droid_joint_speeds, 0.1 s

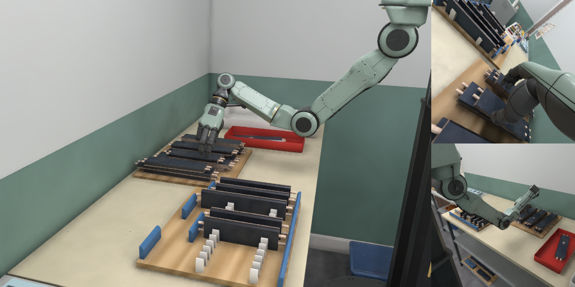R joints 12 35 81 41 -105 -85, 691 -2 918, 19 0 -98, 11 99 3, 75, tips 19 9 148, 30 103 150, 8 103 150, -13 49 80. Torso joints 631. Base. Camera 416 1432 1443, 16 -93 -33, -98 -18 2

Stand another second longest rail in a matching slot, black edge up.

[0.42, 0.24, -0.48, 0.04, 0.04, -0.50, 0.35, 0.000, 0.000, 0.000, 0.000, 0.000, 0.000, 0.000, 0.000, 0.000, 0.000, 0.000, 0.000, 0.000, 0.000, 0.000, 0.00]
